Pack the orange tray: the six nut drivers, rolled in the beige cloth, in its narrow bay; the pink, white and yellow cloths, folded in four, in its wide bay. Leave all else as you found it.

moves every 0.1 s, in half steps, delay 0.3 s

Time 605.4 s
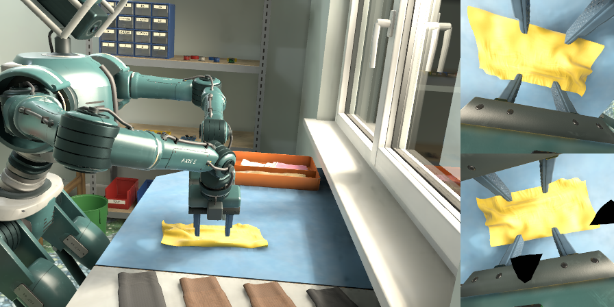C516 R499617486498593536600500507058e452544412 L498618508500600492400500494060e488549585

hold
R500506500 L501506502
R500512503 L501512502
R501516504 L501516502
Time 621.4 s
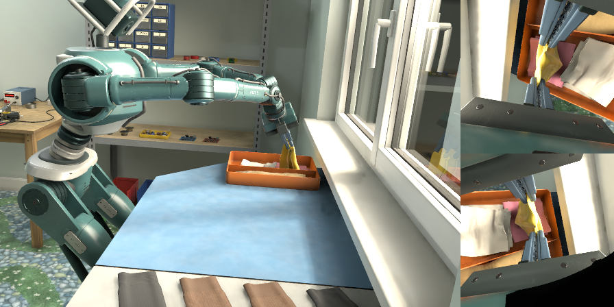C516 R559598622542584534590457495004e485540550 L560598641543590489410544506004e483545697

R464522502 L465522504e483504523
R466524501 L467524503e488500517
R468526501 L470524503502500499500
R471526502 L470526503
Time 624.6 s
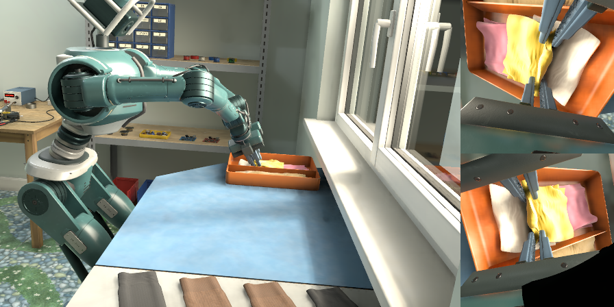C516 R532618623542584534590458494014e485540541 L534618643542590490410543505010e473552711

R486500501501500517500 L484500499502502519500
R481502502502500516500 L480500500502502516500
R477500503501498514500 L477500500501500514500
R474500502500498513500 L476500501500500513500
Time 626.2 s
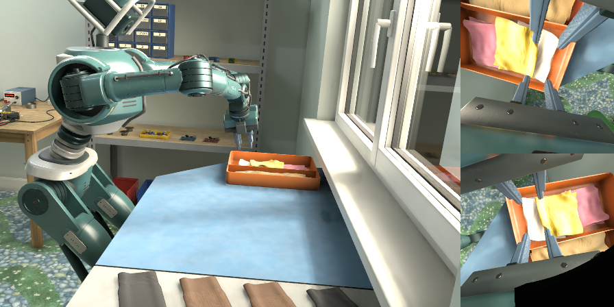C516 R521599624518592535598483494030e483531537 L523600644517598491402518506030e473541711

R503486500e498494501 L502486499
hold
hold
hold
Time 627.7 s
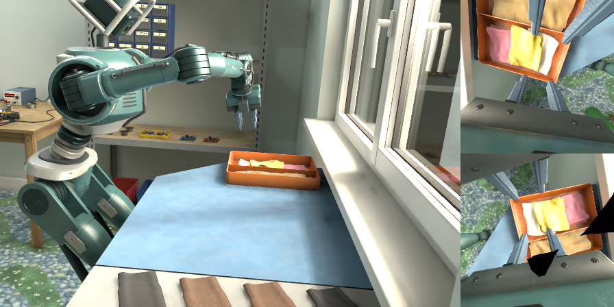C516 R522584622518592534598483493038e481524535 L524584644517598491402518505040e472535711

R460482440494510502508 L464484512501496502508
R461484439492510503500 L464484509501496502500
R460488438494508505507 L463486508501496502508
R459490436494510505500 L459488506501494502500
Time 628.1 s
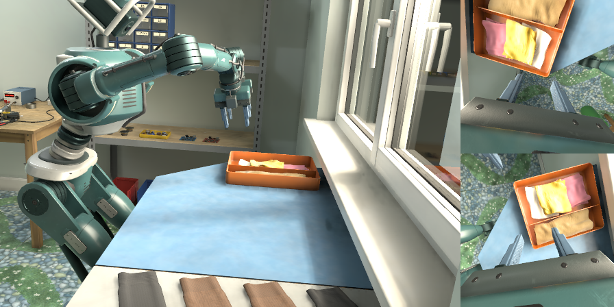C516 R512579608520594529598484487061e476518523 L515580648517598493402517502061e468535715

R458490434492510503508e464482449 L457488503502494499509
R456490433492510503500e460482448 L457488503502496499500
R457490430495510504507e456490443 L456488501501496502509
R457492430495512504500e456496446 L454490500501494502500
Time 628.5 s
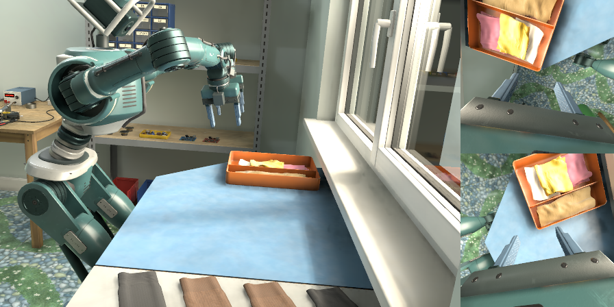C516 R503576594519595523597485480076e469514511 L506577649517598494401517498077e464534718

R457492430492512503507e453498445 L453490501503494500510
R457492430492512503500e451500449 L451490502503494500500
R456492426492512503508e446506448 L451488502503494500511
R455494424492512503500e442512446 L450490500501494502500
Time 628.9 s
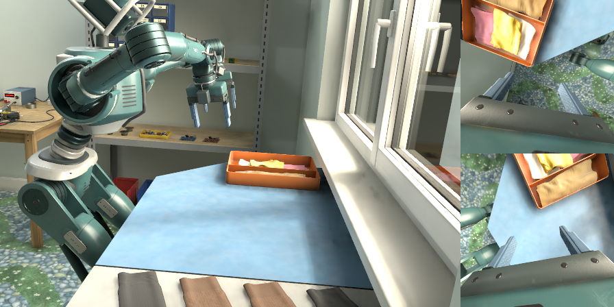C516 R493574578519597517595486472091e460512499 L496574650518598496402517494095e461532720

R456494426492512503508e440516448 L453492498501494502500
R456494426492512503500e438522449 L472494499
R458496429494512502500e438526454
R474498457
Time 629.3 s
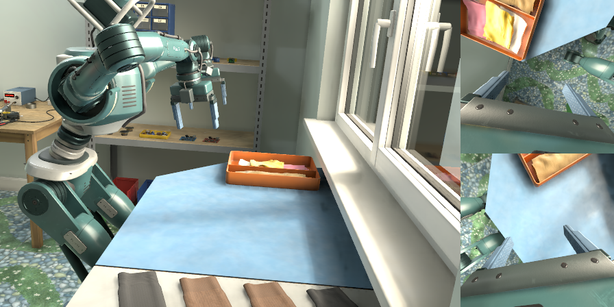C516 R483572562518598510592486464107e447513487 L485572650517598498402517490110e458531722

R492500486
hold
R500500500498500501500
R500500500
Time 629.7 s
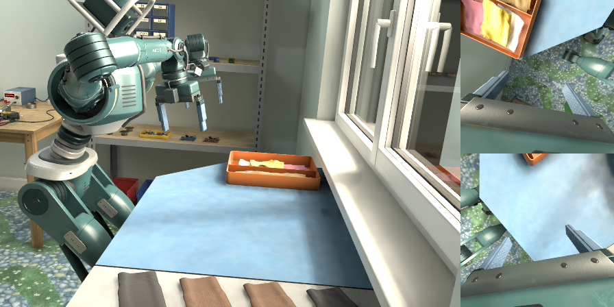C516 R476571550518598507590486458110e435518478 L483571650517598499402517489110e457530722

hold
hold
L499500498
L499498498
hold
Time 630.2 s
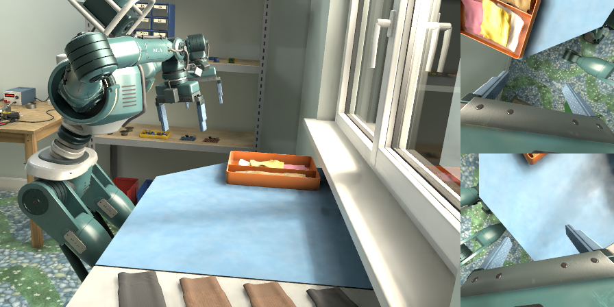C516 R476571550518598506590486459110e435518478 L483571650517599499402517489110e457530722

hold
hold
hold
hold
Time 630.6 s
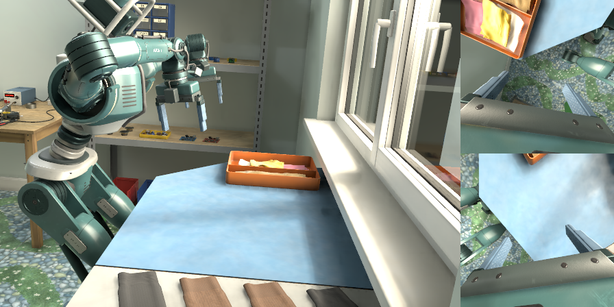C516 R476571550518598506590486459110e435518478 L483571650517599499402517489110e457530722

hold
hold
hold
hold
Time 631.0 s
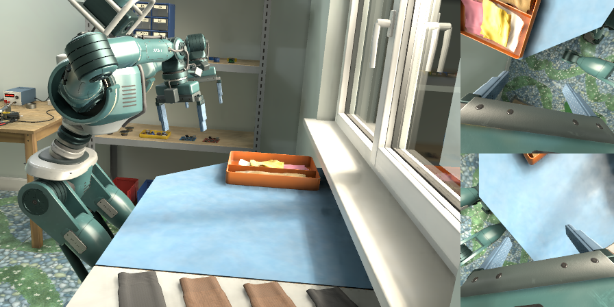C516 R476571550518598506590486459110e435518478 L483571650517599499402517489110e457530722

hold
hold
hold
hold
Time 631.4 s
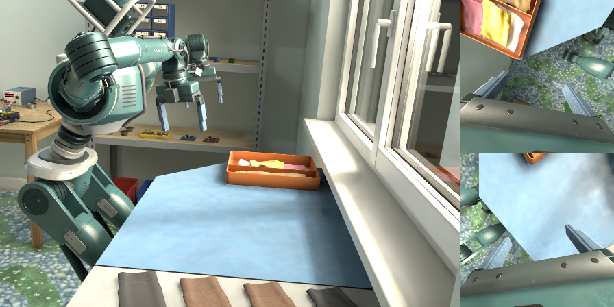C516 R476571550518598506590486459110e435518478 L483571650517599499402517489110e457530722

done
